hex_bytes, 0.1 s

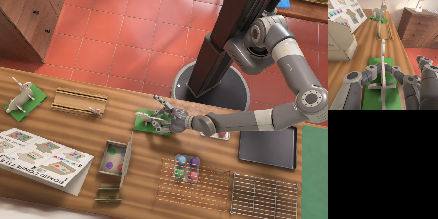R 29 1222 326, -82 53 22, 24 -4 97, 3, tips 0 -15 175, 30 98 176, 0 12 178, -30 99 175. Base. Camera 1315, 6 96 29, 100 -6 0

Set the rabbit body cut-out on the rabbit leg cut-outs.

800800800800800800EEE8007D58018008357E68008327FC80082E7E6800800800
